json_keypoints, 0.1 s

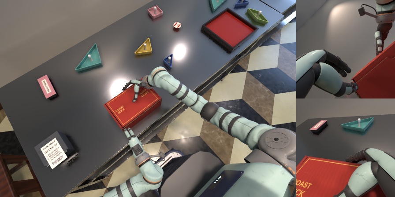R 569 -30 103, -12 76 -64, 97 -6 -25, 81, tips 9 -5 103, 18 89 104, 4 90 105. L 409 79 119, 76 -12 -64, -64 1 -77, 24, tips 13 -21 105, 17 -58 106, 4 -58 105. Base. Camera 255 93 826, 30 -24 -92, -63 -77 -1
{"right": {"points": [582.8, -120.9, 179.7, 520.1, -26.8, 115.4, 617.3, -33.1, 90.2], "thumb": [9.0, -4.9, 102.7], "index": [17.9, 88.7, 104.4], "middle": [3.9, 89.7, 105.2]}, "left": {"points": [317.3, 93.3, 194.9, 394.7, 79.1, 101.8, 422.7, 78.8, 135.3], "thumb": [12.9, -21.4, 104.7], "index": [17.3, -57.5, 105.6], "middle": [3.6, -57.8, 105.2]}, "base": [0.0, 0.0, 0.000]}

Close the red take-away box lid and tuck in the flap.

{"right": {"points": [577.6, -118.4, 178.7, 518.1, -26.4, 108.6, 616.3, -32.5, 89.1], "thumb": [9.0, -5.8, 102.7], "index": [17.8, 88.1, 104.9], "middle": [3.3, 88.9, 105.3]}, "left": {"points": [322.8, 146.3, 193.4, 401.9, 132.2, 101.5, 429.3, 132.2, 135.6], "thumb": [13.0, -21.1, 104.8], "index": [17.3, -56.9, 105.1], "middle": [3.6, -57.9, 105.2]}}
